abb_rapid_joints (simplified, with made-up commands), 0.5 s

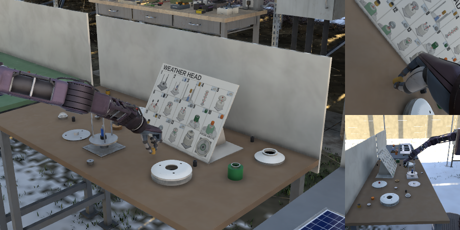R joints 75 28 -109 67 44 -30 52, 644 -128 43, 13 -10 -99, 94 34 9, 4, tips 13 26 105, 13 49 106, 5 37 57, -8 34 52, -18 33 47. Torso joints 760. Base. Camera 26 -1585 791, 40 84 -36, 90 -44 -1
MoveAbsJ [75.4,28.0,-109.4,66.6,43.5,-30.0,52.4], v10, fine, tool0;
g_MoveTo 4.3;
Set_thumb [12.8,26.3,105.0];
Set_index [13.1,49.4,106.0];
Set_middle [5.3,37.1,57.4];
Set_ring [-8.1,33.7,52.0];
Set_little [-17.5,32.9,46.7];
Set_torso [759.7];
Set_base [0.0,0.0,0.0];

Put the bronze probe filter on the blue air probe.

MoveAbsJ [76.7,28.6,-109.6,70.1,42.6,-32.2,53.8], v30, fine, tool0;
g_MoveTo 0.0;
Set_thumb [13.3,36.7,101.9];
Set_index [14.2,40.7,102.8];
Set_middle [5.2,37.1,54.6];
Set_ring [-8.1,33.6,49.3];
Set_little [-17.6,33.4,44.6];
Set_base [0.0,0.1,0.0];
